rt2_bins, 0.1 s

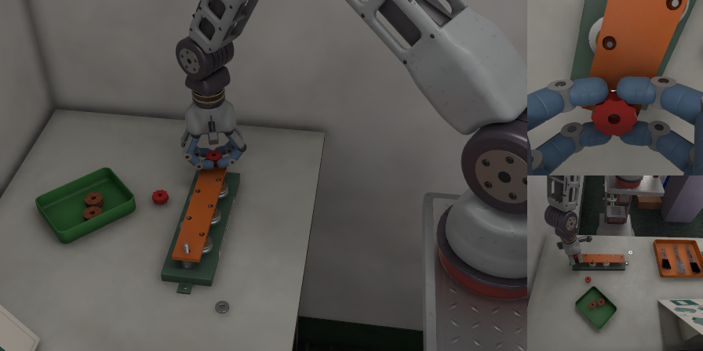R 714 -286 64, 0 0 -100, 95 31 0, 5, tips 18 -12 129, 18 9 129, -18 10 129, -18 -10 130. Base. Camera 441 735 972, 13 -73 -67, -99 -16 -2

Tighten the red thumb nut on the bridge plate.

0 128 128 128 128 128 82 255 128 128 128 128 128 128 128 128 128 128 128 128 128 128 128
